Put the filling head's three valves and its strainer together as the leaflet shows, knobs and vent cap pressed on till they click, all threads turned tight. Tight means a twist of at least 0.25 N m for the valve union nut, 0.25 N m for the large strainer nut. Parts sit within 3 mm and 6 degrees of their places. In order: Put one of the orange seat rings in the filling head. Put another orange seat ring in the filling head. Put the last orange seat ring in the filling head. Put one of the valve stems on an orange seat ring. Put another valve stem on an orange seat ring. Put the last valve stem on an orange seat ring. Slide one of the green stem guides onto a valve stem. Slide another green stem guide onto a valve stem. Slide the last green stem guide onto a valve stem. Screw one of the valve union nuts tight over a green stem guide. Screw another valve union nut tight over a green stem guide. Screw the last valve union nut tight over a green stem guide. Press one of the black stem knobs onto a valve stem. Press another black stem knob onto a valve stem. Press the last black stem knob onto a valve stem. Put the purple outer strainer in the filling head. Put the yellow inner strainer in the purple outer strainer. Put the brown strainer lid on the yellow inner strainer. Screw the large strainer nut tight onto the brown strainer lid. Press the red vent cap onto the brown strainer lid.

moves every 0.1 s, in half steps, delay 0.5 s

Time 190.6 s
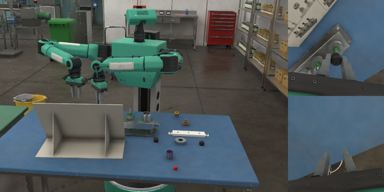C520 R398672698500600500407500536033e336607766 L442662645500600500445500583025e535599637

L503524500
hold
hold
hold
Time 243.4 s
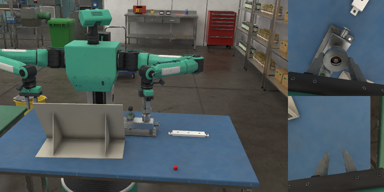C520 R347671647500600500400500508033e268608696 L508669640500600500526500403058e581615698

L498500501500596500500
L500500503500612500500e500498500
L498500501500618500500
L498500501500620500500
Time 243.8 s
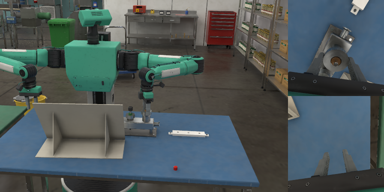C520 R347671647500600500400500508033e268608696 L508671640500600500522500402058e581615698

L498500501499620498500
L498500501499620498500
L498500501499620498500e498496497
L498500501500620497500
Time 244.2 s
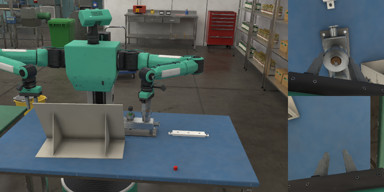C520 R347671647500600500400500508033e268607696 L508672640500600500453500412058e581616698

L498500501500620497500
L498500501500620497500
L498500501499618498500
Re502502499 L498500501499620498500e498496494
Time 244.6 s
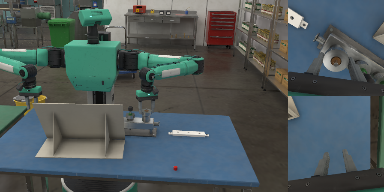C520 R347671647500600500400500508033e268607696 L508672640500600500402499478058e581616699

L498500501499618498500
L498500501499618498500
L498500501499620498500
L498500501499620498500
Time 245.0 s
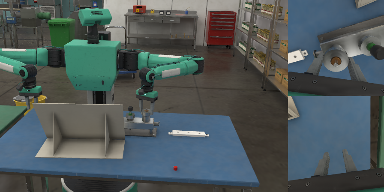C520 R347671647500600500400500508033e268607695 L508672640499600500428499569058e581616698

L498500501497620500500
Re502498499 L498500501497620500500e499494498
L498500501497622500500
L498500501498620501500
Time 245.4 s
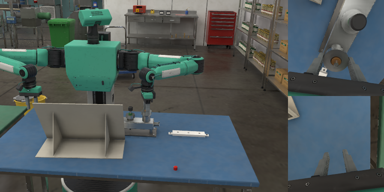C520 R347671647500600500400500508033e268607696 L508672640500600501495499600058e581615698

L498500501500618500500
L498500501500618500500
L498500501500608500500
L498500501500594500500
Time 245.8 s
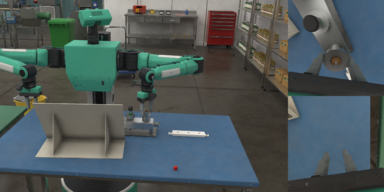C520 R347671647500600500400500508033e268607696 L508672640500600500573500568058e581615698

L498500501500558500500
hold
hold
hold
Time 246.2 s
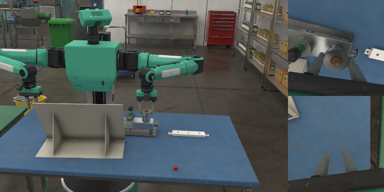C520 R347671647500600500400500508033e268607696 L508672640500600500598500480058e581616698

L498500501500500500510
L498500501500500500509
hold
hold
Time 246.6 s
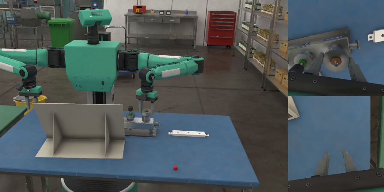C520 R347671647500600500400500508033e268607696 L508672640500600500590500456058e581616698

L500498503500480500500
L500496503500448500500e499494498
L501496502500418500500
L500498500498394501500
L500500503500384500500
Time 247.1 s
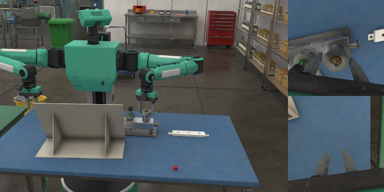C520 R347671647500600500400500508033e268607696 L508672640500600500590500455067e581616698

L500498503500380500500
L500498503500380500500e498496497
L500498503500378500500
L498498501500380500500
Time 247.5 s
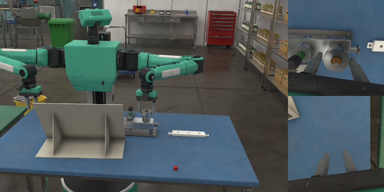C520 R347671647500600500400500508033e268607696 L508672640500600500599500488067e581615698

L498498501500378500500
L500498503500380500500
Re502500499 L500498503498380501500e499496498
L500498503498380501500
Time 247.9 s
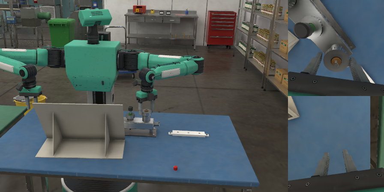C520 R347671647500600500400500508033e268606696 L508672640500600500566500575067e581615698

L501498502500380500500
L501500502501378502500
L500500500501380502500
L498498501500380500500
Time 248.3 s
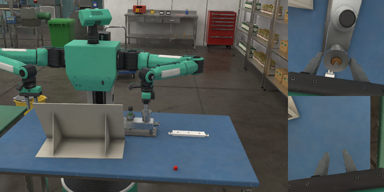C520 R347671647500600500400500508033e268606696 L508672640500600500495500600067e581616698

L500498503500380500500e498496497
L500498503498378501500
L500498503498378501500
L500500503500380500500
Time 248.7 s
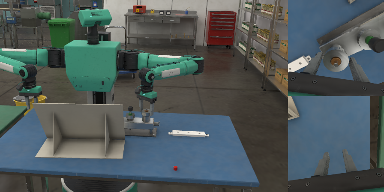C520 R347671647500600500400500508033e268606696 L508672640500600500420500560067e581616698

L498498501500380500500
L498498501498386501500e499494498
Re502506496 L500498503498394501500
L500498503498422501500
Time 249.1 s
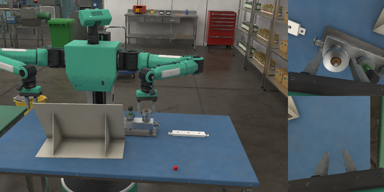C520 R347671647500600500400500508033e268606696 L508672640500600500403500476067e581615698

L500500503500462500500
hold
hold
hold
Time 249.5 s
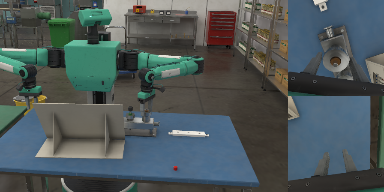C520 R347671647500600500400500508033e268606696 L508672640500600500455500411067e581615698

hold
L500498503500500500475
hold
hold
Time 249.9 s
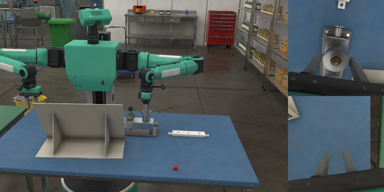C520 R347671647500600500400500508033e268607696 L508672640500600500489500401067e581615698

hold
L498498501500518500500
L498498501500552500500
L500498500500584500500
L500498500500606500500
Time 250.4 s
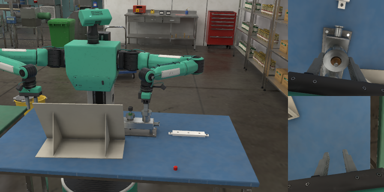C520 R347671647500600500400500508033e268607696 L508672640500600500489500401057e581615698

Re502500499 L500498500500616500500e500494497
L500498500500620500500
L500498500499620498500
L500498500499622498500
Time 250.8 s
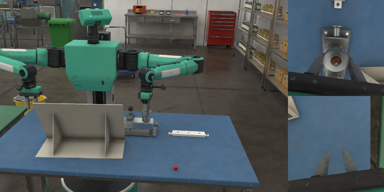C520 R347671647500600500400500508033e268607696 L508672640500600500473500404057e581616698

L500498500499622498500
L498498501500620497500
L498498501500620497500
L498498501499622498500e496496495
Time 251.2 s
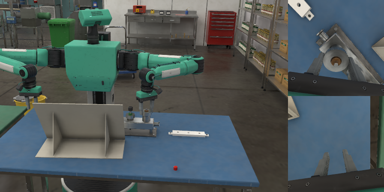C520 R347671647500600500400500508033e268607696 L508672640500600500412500453057e581615698

L498498501499622498500
L498498501499622498500
L498498501499620498500
L498498501497622500500
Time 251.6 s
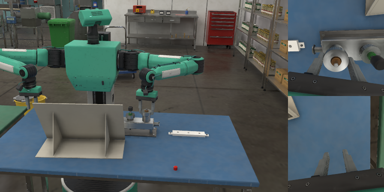C520 R347671647500600500400500508033e268607696 L508672640499600500407499538057e581616699

Re502500499 L498498501497622500500e499494498
L498498501497622500500
L498498501497620500500
L498498501497620500500
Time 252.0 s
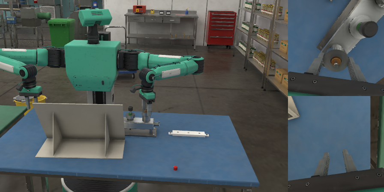C520 R347671647500600500400500508033e268607696 L508672640500600501470499596057e581616698

L498498501500620500500
L498498501500620500500
L498498501500616500500
L498498501500606500500e499494498
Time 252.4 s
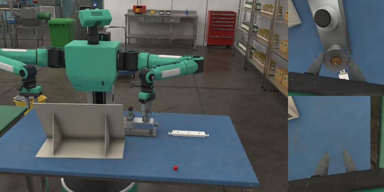C520 R347672647500600500400500508033e268607696 L508672640500600501556499583057e581615698

L498498501500580500500
L498496501500538500500
hold
hold
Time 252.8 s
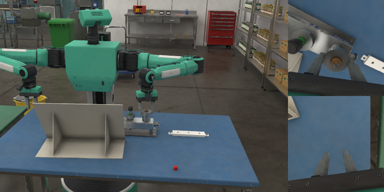C520 R347671647500600500400500508033e268607696 L508672640500600500599500511057e581616698

L498496501500500500510
hold
hold
hold
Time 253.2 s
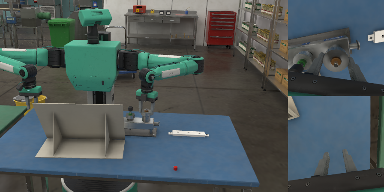C520 R347671647500600500400500508033e268606696 L508672640500600500590500456057e581615698

L500500503500494500500
L500500503498468501500
L500498503498436501500
L501498502500410500500
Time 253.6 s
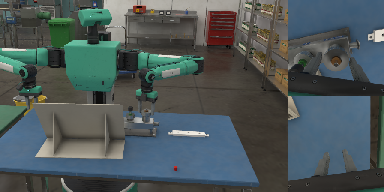C520 R347671647500600500400500508033e268606696 L508672640500600500590500455067e580615698

L501498502500396500500
L500498503500388500500
L500498503500386500500
L500498503500390500500e498494497
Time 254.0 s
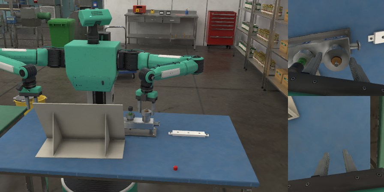C520 R347671647500600500400500508033e268606696 L508672640500600500593500464067e581615698

L498498501500388500500
L498498501498386501500
L500500503500388500500
L500498503500388500500
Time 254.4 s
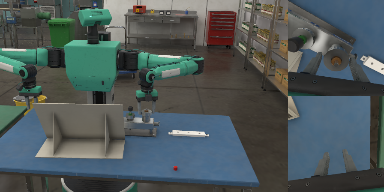C520 R347671647500600500400500508033e268606696 L508672640500600500594500535067e581616698

L498498501500388500500
L500500503498386501500
Re502500499 L501498502498388501500e500494500
L501498502501388502500
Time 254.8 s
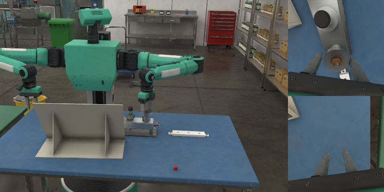C520 R347671647500600500400500508033e268606696 L508672640500600500539500592067e581615698

L498496501501388502500
L498498501500388500500
L500500503500386500500
L500498503498388501500
